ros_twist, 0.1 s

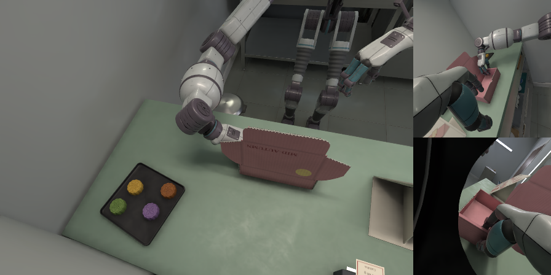R 856 -229 917, -2 10 -100, -3 99 10, 4, tips 22 45 153, 30 69 154, 6 70 154. L 631 61 1092, 9 -10 -99, -70 70 -14, 70, tips 21 -13 153, 30 -103 154, 6 -103 154. Base. Camera 1261 -119 1654, -49 -29 -82, -32 94 -14

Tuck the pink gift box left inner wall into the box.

right_twist: {linear: {x: 0.000, y: 0.000, z: 0.000}, angular: {x: 0.00, y: 0.00, z: 0.00}}
right_gripper: {position: 0.005}
right_thumb: {thumb_x: 0.000, thumb_y: 0.000, thumb_z: 0.000}
right_index: {index_x: 0.004, index_y: 0.013, index_z: 0.001}
right_middle: {middle_x: 0.000, middle_y: 0.000, middle_z: 0.000}
left_twist: {linear: {x: 0.000, y: 0.000, z: 0.000}, angular: {x: 0.00, y: 0.00, z: 0.00}}
left_gripper: {position: 0.070}
left_thumb: {thumb_x: 0.000, thumb_y: 0.000, thumb_z: 0.000}
left_index: {index_x: 0.000, index_y: 0.000, index_z: 0.000}
left_middle: {middle_x: 0.000, middle_y: 0.000, middle_z: 0.000}
cmd_vel: {linear: {x: 0.000, y: 0.000}, angular: {z: 0.00}}
